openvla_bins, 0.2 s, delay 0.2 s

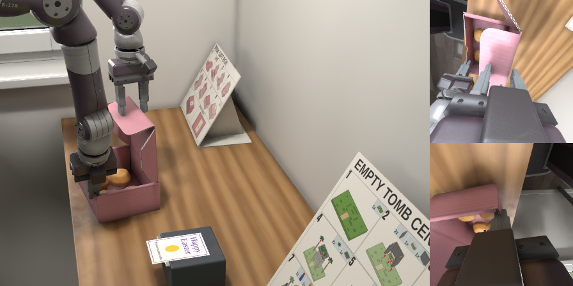R -284 112 1414, -16 69 71, -90 19 -38, 2. L -197 -85 1458, -2 89 46, 90 -19 39, 45. Base. Camera 1673, 1 -89 -46

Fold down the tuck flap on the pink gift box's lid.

128 128 128 128 128 128 0 132 133 133 128 128 128 37 128 128 128
